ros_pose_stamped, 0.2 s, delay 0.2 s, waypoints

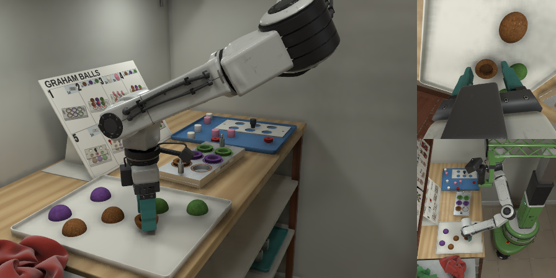R 550 346 33, 0 0 -100, 64 -77 0, 66. Base. Camera 128 958 448, 39 -86 -32, -91 -41 -1
pose: {position: {x: 0.5495, y: 0.3465, z: 0.0331}, orientation: {x: 0.940, y: 0.341, z: 0.001, w: 0.001}}
gripper: {position: 0.0661}
base: {forward: 0.0000, left: 0.0000, turn_left: 0.000}

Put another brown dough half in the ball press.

pose: {position: {x: 0.5491, y: 0.3468, z: 0.0327}, orientation: {x: 0.940, y: 0.341, z: 0.000, w: -0.001}}
gripper: {position: 0.0461}
base: {forward: 0.0001, left: 0.0000, turn_left: 0.000}
